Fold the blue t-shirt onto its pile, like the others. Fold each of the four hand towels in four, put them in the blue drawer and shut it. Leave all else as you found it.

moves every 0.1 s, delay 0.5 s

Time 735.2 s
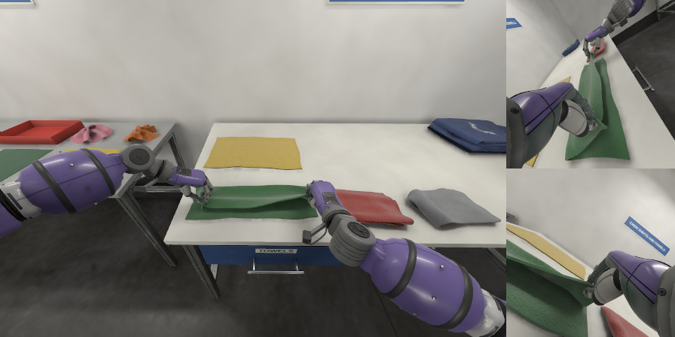C541 R548609343501579561501439579000t519543623i521559625m504558625r488553622e606582245 L459610340510599503405511470000t516458623i520443626m504444625r487449621e394552272 E500540

R500505491 L499504492499507502500
R500507493 L500506494500506502500
R500508496 L500508496500506502500
R500509497e500500498 L500509497499506502500
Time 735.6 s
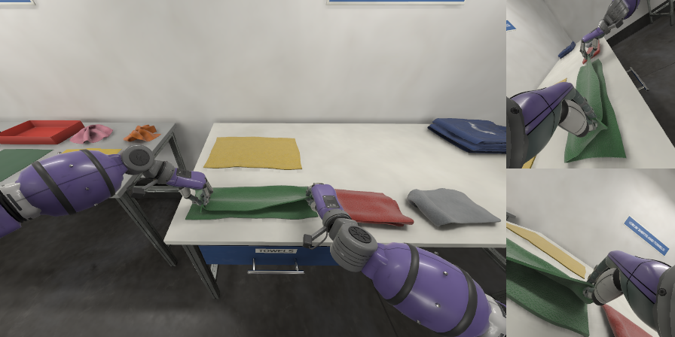C540 R548610340501579561501439579000t519543623i521559625m504558625r488553622e606582242 L458611337509600502403509476000t516458623i520443626m504444625r487449621e394553271 E500540

R500509498 L499509498499505502500
L500506499500503502500
L500503500500501501500
L500500500
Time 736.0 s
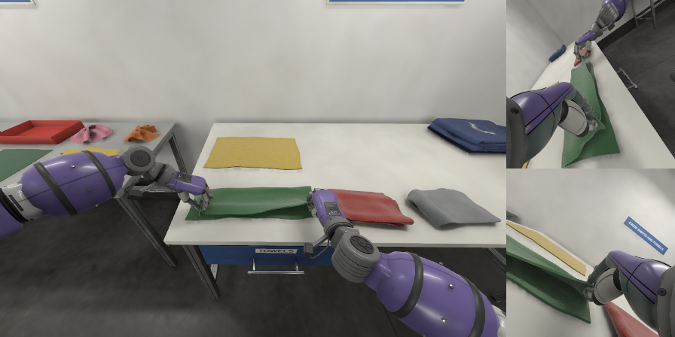C540 R548612336501579561501439579000t519543623i521559625m504558625r488553622e607583240 L458613335506600501401506486000t516458623i520443626m504444625r487449621e395553272 E500540

R500500500
L499500500
R500500500t499516493i500486495m501495497r500501500 L498500500t500490496i500510496m500503498r500498500
R500499500t497502499i500494498m501499499r500504500 L497500500t499500500i500503499m500499500r500494500
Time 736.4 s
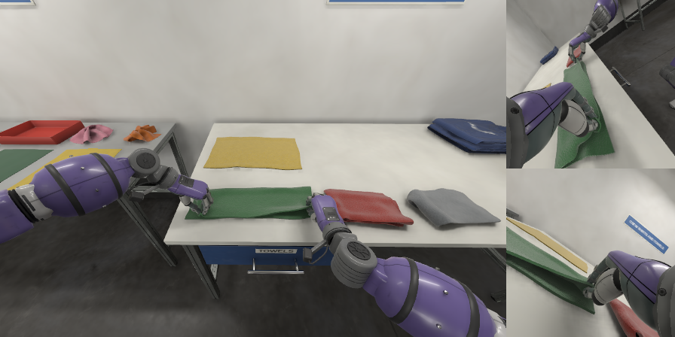C541 R548616336501579561501439579000t519543623i521559625m504558625r488553622e606583239 L458616334503600500400503492000t516458623i520443626m504445625r487449621e396554273 E500540

R500498500t496493502i501500500m500501501r500506500 L497501500t499508501i501498499m500496500r500492500
R501497500t496490502i500501500m500502501r500507500 L497501500r500493500
Rt496488501i500504500m500504500r500506500 L498500500t499512501i500494499m500493500r500492500
R500498500t498494500i500502500m500502500r500503500 L498499500t499505501i500497501m500497501r500496500
R500498500t500495500i500505500m500505500r500504500 L498500500t500506500i500494500m500494500r500493500
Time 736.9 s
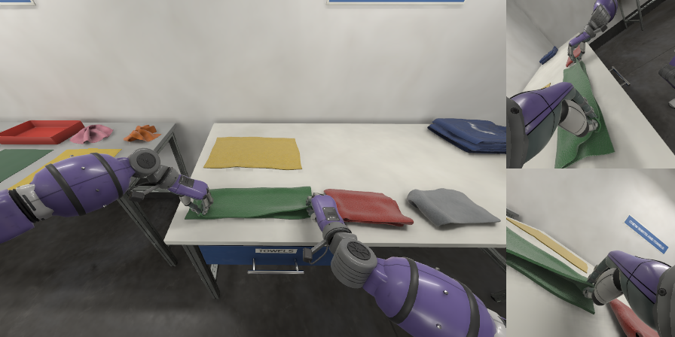C541 R548616336501579561501439579001t519543623i521559625m504558625r488553622e606583239 L458616334504600500400504492000t517458623i521443626m504444625r487449621e396554273 E500540

Rt500499500i500503500m500503500 L497500500t500502500i500497500m500497500r500496500
R501498500t501496500i500505500m500505500r500505500 L497500500t500505500i500494500m500494500r500494500
Rt500498500i500502500m500502500r500503500 Lt500502500i500498500m500498500r500498500
R500498500t500495500i500505500m500505500r500505500 L498500500t500506500i500494500m500494500r500494500
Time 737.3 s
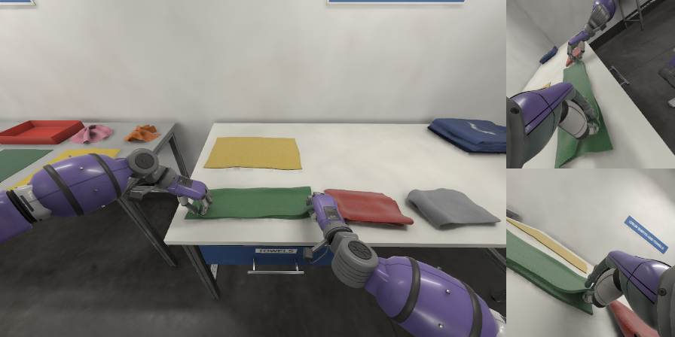C541 R548615336501579561501439579014t515532624i521561625m504561625r488561622e607583239 L456616334504600500400504492014t515468624i521439625m504438625r487439621e395554272 E500540

R500498500 L497500500t500502500i500498500m500498500r500498500
R502498495 L497500500t500507500i500493500m500493500r500493500
R503498490 L498500500t500503500i500498500m500498500r500498500
R504498488 L498500500t500508500i500493500m500493500r500493500
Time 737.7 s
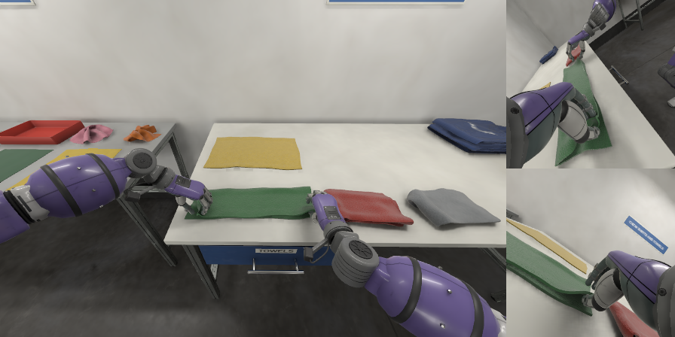C541 R548614336501579561501439579021t515529624i521565625m504565625r488565622e607582239 L455616334504600500400504492024t515472624i521433625m504433625r487433621e395554272 E500540

R504499488 L497499500t500502500i500498500m500499500r500498500
R504498488 L496497500t500506500i500494500m500495500r500494500
R504498487 L496495500t500502500i500498500m500498500r500498500
R504498488 L495494500t500505500i500496500m500495500r500495500
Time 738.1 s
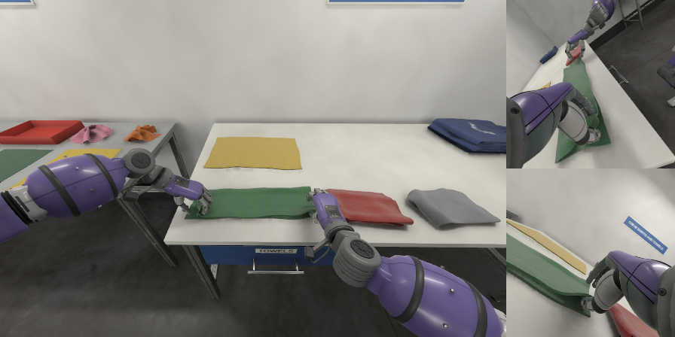C541 R549613335501579561501439579029t515525624i521569625m504569625r488569622e608582239 L454616334504600500400504492032t515476624i521430625m504429625r487429621e395554272 E500540

R504497489 L496493500i500497500r500497500
R505486493e509487499 L498484502
R506476496e512481503 L501474503
R506470499 L502469504
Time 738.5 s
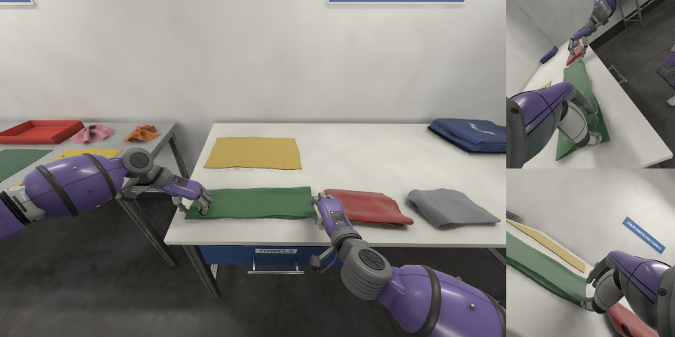C541 R551612329500579561501439579029t515525624i521569625m504569625r488570622e611579234 L453615334504600500400504492044t515483624i521423625m504424625r487423621e394554271 E500540

R505469499 L503468504e499485504
R505469499 L503469504
R505471499 L502472504
R503482499 L501482502
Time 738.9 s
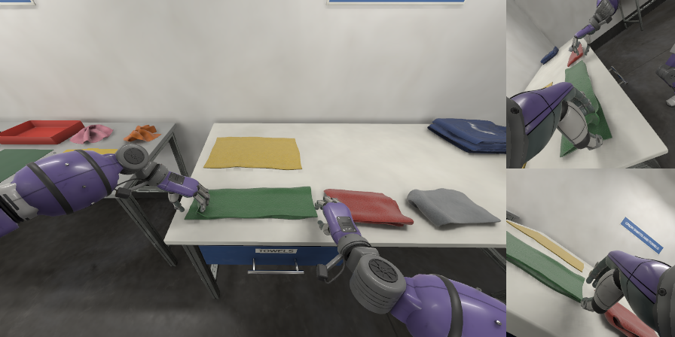C541 R553608325501579561501439579030t515525624i521569625m504569625r488570622e615573233 L452610334504600500400504492052t515486624i521420625m504420625r487419621e393551271 E500540

hold
L500500500
hold
R501500500t500499500i500501500m500501500r500501500 L502501500t500503500i500498500m500498500r500498500
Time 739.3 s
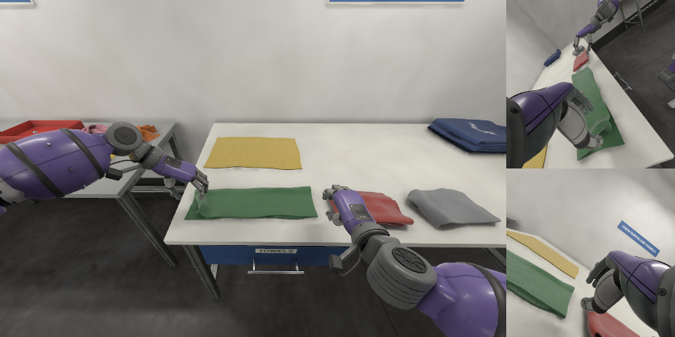C541 R555595325500579561501439579030t515525624i521569625m504569625r488570622e619565235 L453597336503600500400503492052t515486624i521420625m504420625r487419621e393546273 E500540

R505498500 L513503502501501500500
R509496500499500500500t500498500i500502500r500502500 L525506505
R511495500498500500500i500501500m500501500 L531507506501501500500t500503500i500497500m500497500r500497500
R511495501498500500500t500498500i500501500m500502500r500502500 L531508507501501501500
R511494500498500500500r500501500 L531508506501502501500t500504500i500495500m500495500r500495500e517501516
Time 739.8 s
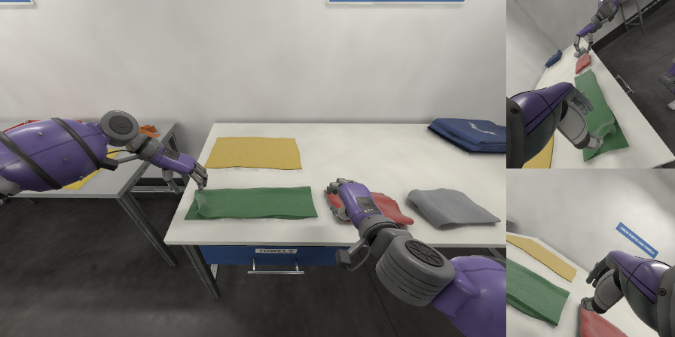C541 R555592324501579561501439579030t515525624i521569625m504569625r488570622e619564235 L453593336503600500400504492052t515486624i521420625m504420625r487419621e393545273 E500540

R511495500498500500500t501498500i500502500r500501500 L531507506t501502500i500498500m500498500r500498500
R511495500498500500500m500501500r500501500 L532507506501501500500t501505500i500495500m500495500r500495500
R511495500498500500500t500498500m500501500 L531507506502501500500t500502500i500498500m500498500r500498500
R511495500498500500500t500499500r500501500 L531507506t500505500i500495500m500495500r500495500
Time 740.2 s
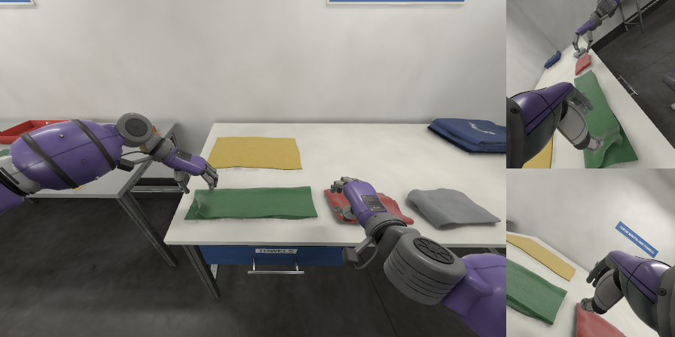C541 R559590324501580560501440580033t515523624i521571625m504571625r488572622e622558233 L463596338503600501400503493058t514490624i521417625m504417625r487416621e399547279 E500540

R510495500t500498500i500501500m500502500r500502500 L530508506501501500500t500502500i500498500m500498500r500498500
R511495500498500500500t500499500 L531508506501501500500t500506500i500495500m500495500r500495500
R511495500t500498500i500502500r500502500 L529508506501501501500e522501512
R511494501498500500500m500501500 L525510503e519501509
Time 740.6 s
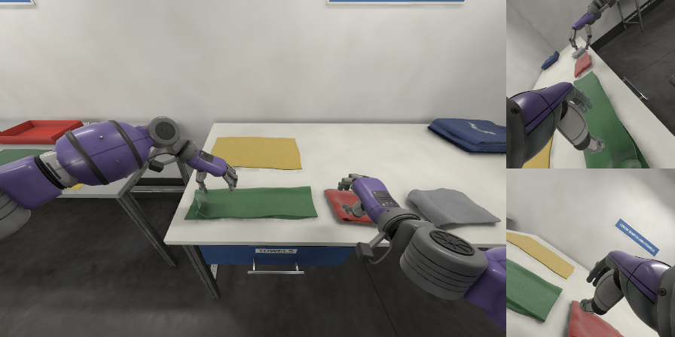C541 R564588324500582557501443582036t515521624i521573625m504572625r488573622e624550232 L477599341502600502400503495067t515494624i521412625m504412625r487412621e407549285 E500540

R511495500498500500500t500498500i500502500m500501500r500501500 L519511501
R511495500498500500500m500501500 L516513500
R511496500498500500500t500498500i500501500m500502500r500502500 L516514500
R511495500498500500500t500499500 L515513500
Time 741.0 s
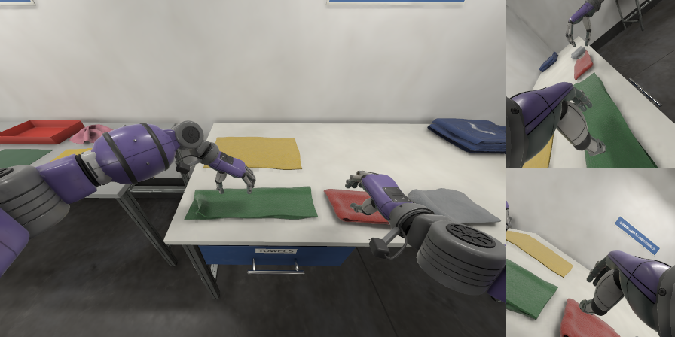C541 R568586324500583555500445583039t515520624i521573625m504574625r488575622e626544231 L488602343502600504400502496073t515497624i521409625m504409625r487408621e414550289 E500540

R511495500t500498500i500502500 L514514500
R511495500498500500500t500499500m500501500 L509512499
R510495500 L503510500
R506496500499500500500 L500509500
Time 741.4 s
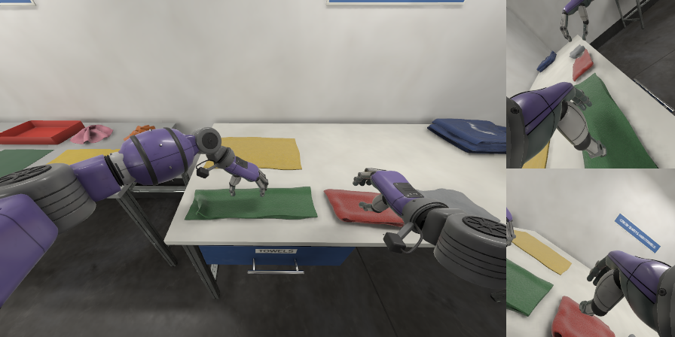C541 R573584324501585553500447585042t515518624i521576625m504575625r487576622e627534229 L498608344502600504400502497080t515501624i521406625m504406625r487406621e423553293 E500540

L500510500
L500510500
L500509500
L499505500
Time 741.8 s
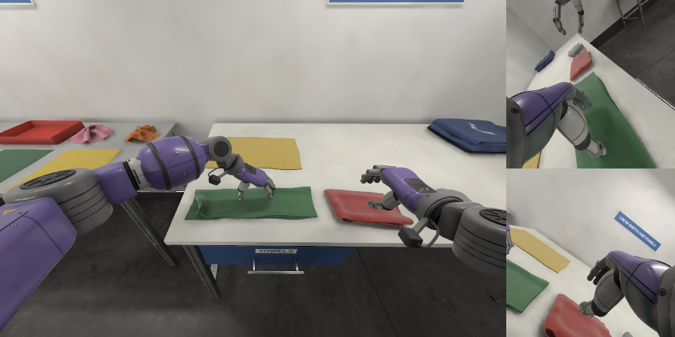C541 R577583324500586551501449586045t515517624i521577625m504577625r487577622e627528228 L503613344502600504400502497080t515501624i521406625m504406625r487406621e426555293 E500540

hold
L500502500m500499500
L500502500
Lt500497500i499502500m500502500r500502500
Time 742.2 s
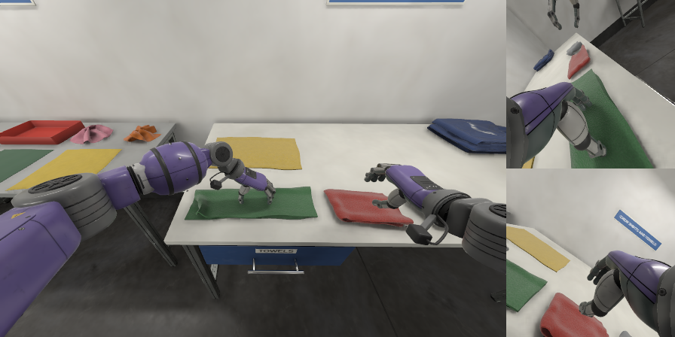C541 R579582324500587550501450587046t515517624i521578625m504577625r487577622e627525227 L503617344502600504400502497080t515501624i521406625m504406625r487406621e427558293 E500540

Lt500494501i499503501r500506500
Lt500487501i499507501m500504500
Lt501482501i500510501m500505500r500505500
Lt501483500i500510500m500505500
Lt501482498i500511499m500506499r500503500
Lt501484497i500511498m500507499r500505500
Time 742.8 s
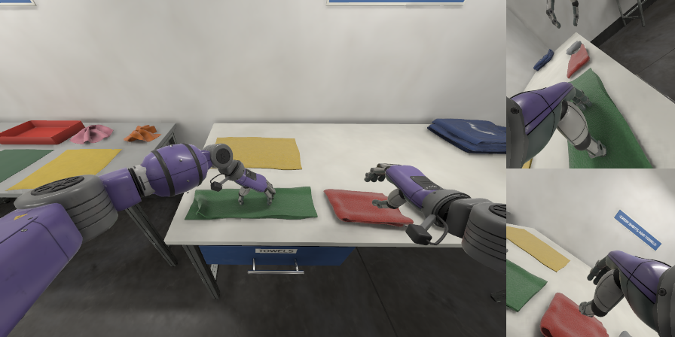C540 R579582324500587550501450587046t515517624i521578625m504577625r487577622e627526227 L503618344502600504400502497078t515500624i521407625m504407625r487408621e427558293 E500540

Li500511499m500510500r500510500
Lt500495499m500508500r500510500
Lt500502500i500502500m500504500r500505500
Lt499511501i500495500m500498500r500498500
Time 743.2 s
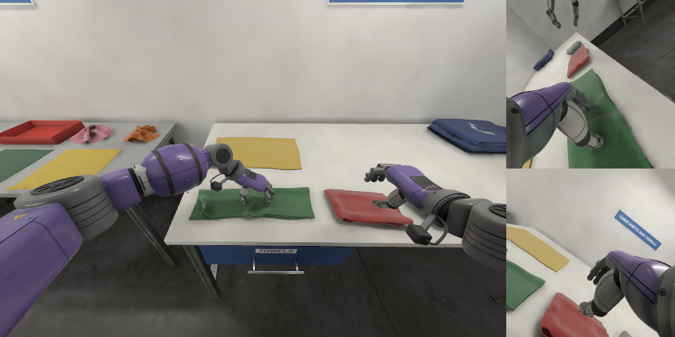C540 R579582324500587550501450587046t515517624i521578625m504577625r487577622e627526227 L503618344502600504400502497053t515483625i521417626m504413625r487413621e427558293 E500540

Lt499515501i500492500m500495500r500493500
Lt499515501i500491500m500494501
Lt500512501i500493501m500495501
Lt500509500i501495500
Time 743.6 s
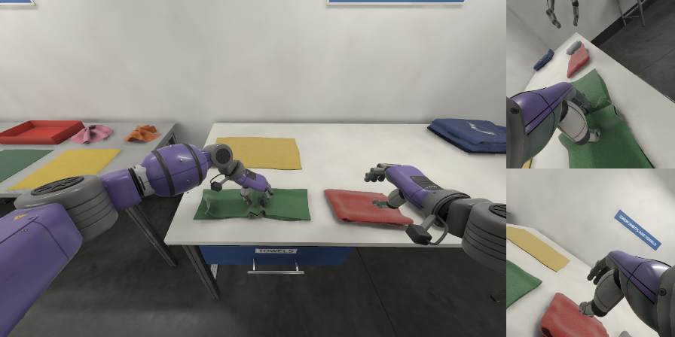C540 R579582324500587550501450587046t515517624i521578625m504577625r487577622e627526227 L503618344502600504400502497035t516474623i521425625m504422625r487423621e427558293 E500540

Lt501507500
Lt501499500i500501500m500502500r500502500
Lt501494500i500502500m500501500r500504500
Lt501484499i500507500m500504499
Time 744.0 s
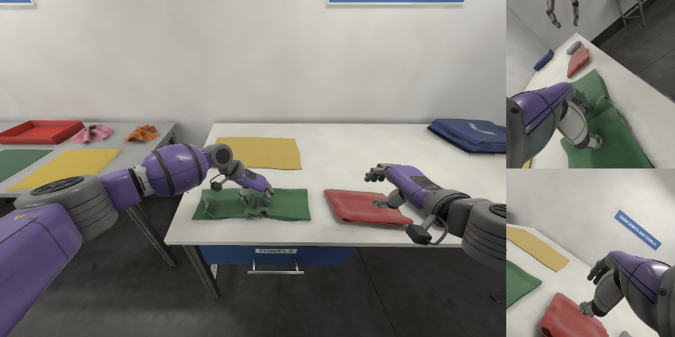C540 R579582324500587550501450587046t515517624i521578625m504577625r487577622e627526227 L503618344502600504400502497057t514489624i521417625m504416625r487416621e427558293 E500540

Lt501476497i500511499m500506499
Lt502476496i499513499m500508499r500503500
Lt501482497i499512499m500508500r500506500
Lt501492499m500507500r500508500
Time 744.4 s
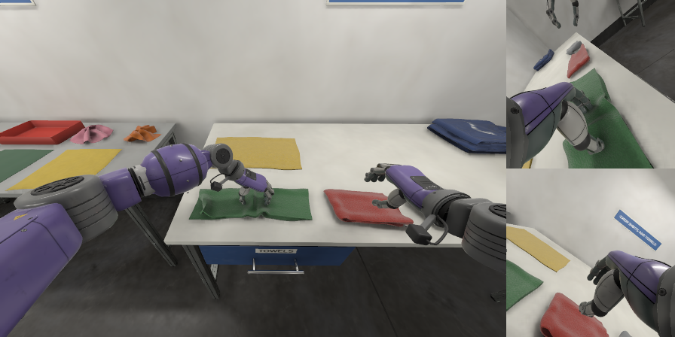C540 R579582324500587550501450587046t515517624i521578625m504577625r487577622e627526227 L503618344502600504400502497061t515492624i521416625m504416625r487418621e427558293 E500540

Lt500499501m500505500r500508500
Lt499502501i500503500m500504500r500506500
Lt499504501i501501500m500502500r500503500
Lt499509502i501500501m500501501r501500500
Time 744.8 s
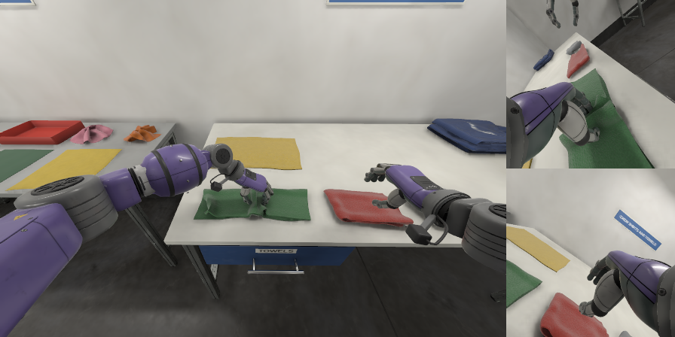C541 R579582324500587550501450587046t515517624i521578625m504577625r487577622e627526227 L503618344502600504400502497028t516468621i520427625m504424624r487422621e427558293 E500540

Lt499503501m500499500r500503500
Lt500497500i500502500m500501500
Lt501487497i500507498m500503499
Lt502480494i500511497m500506499
